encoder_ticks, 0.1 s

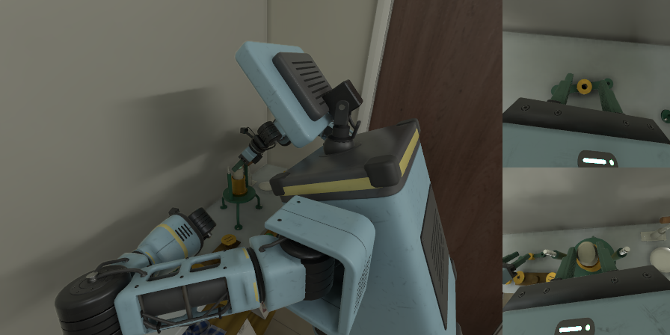R joints 126 38 -89 121 -118 76 71, 531 -93 240, 65 19 -74, 28 -96 0, 38. L joints 111 55 -105 127 -144 67 82, 520 222 66, 65 -4 -76, -7 -100 -1, 48. Torso joints 426. Base. Camera -58 530 636, 58 -70 -43, -78 -63 -3
3485,2482,1032,3427,711,2915,2859,38,3311,2675,856,3491,411,2812,2985,48,426,0,0,2048

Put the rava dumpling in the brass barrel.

3465,2484,1022,3434,683,2908,2871,37,3311,2676,856,3491,411,2811,2985,48,426,0,0,2048
